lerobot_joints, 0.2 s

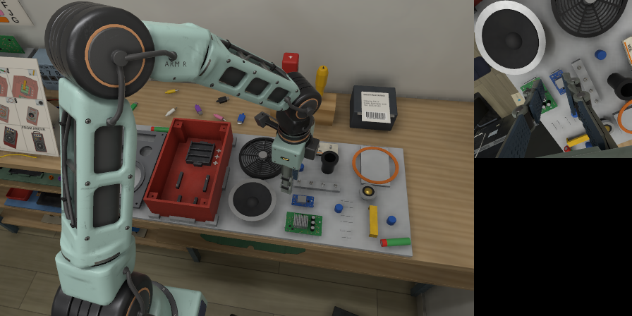R joints 6 30 -34 112 24 45 -128, 399 -246 120, -1 1 -100, 96 -27 -1, 32. Torso joints 397. Base. Camera -47 -259 862, 55 17 -82, 17 -98 -9
{"j1.pos": 5.9, "j2.pos": 30.3, "j3.pos": -34.3, "j4.pos": 112.5, "j5.pos": 23.6, "j6.pos": 45.0, "j7.pos": -128.0, "grip.pos": 23, "t1.pos": 396.9, "forward.pos": 0.0, "left.pos": 0.0, "turn_left.pos": 0.0}

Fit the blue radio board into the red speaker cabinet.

{"j1.pos": 13.0, "j2.pos": 34.4, "j3.pos": -28.7, "j4.pos": 111.0, "j5.pos": 24.7, "j6.pos": 40.6, "j7.pos": -141.1, "grip.pos": 23, "t1.pos": 396.9, "forward.pos": 0.1, "left.pos": 0.1, "turn_left.pos": 0.0}
